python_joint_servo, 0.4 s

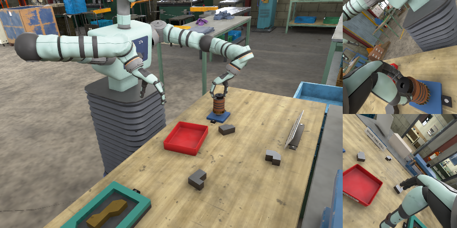R joints 101 104 -84 133 -125 71 -140, 450 -308 227, 0 0 -100, 100 0 0, 81, tips 13 -10 103, 18 89 104, 3 90 105. L joints 86 27 -59 50 149 -114 -53, 552 39 114, 0 0 -100, 65 76 0, 35, tips 13 -14 104, 18 -62 105, 3 -62 105. Torso joints 212. Base. Camera 969 -909 594, -52 71 -48, 83 56 -6
right.servo_j([1.763, 1.808, -1.473, 2.319, -2.181, 1.243, -2.444])
right.gripper.move(0.081)
right.move_thumb(0.013, -0.010, 0.103)
right.move_index(0.018, 0.089, 0.104)
right.move_middle(0.003, 0.090, 0.105)
left.servo_j([1.494, 0.464, -1.022, 0.866, 2.599, -1.989, -0.928])
left.gripper.move(0.035)
left.move_thumb(0.013, -0.014, 0.104)
left.move_index(0.018, -0.062, 0.105)
left.move_middle(0.003, -0.062, 0.105)
torso.move(0.212)
base.move(0.000, 0.000, 0.000)

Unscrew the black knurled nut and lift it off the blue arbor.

right.servo_j([1.763, 1.809, -1.473, 2.317, -2.179, 1.241, -2.446])
left.servo_j([1.356, 0.738, -1.028, 1.437, 2.040, -1.277, -0.215])
left.gripper.move(0.018)
left.move_thumb(0.014, -0.026, 0.102)
left.move_index(0.018, -0.055, 0.104)
left.move_middle(0.004, -0.057, 0.104)
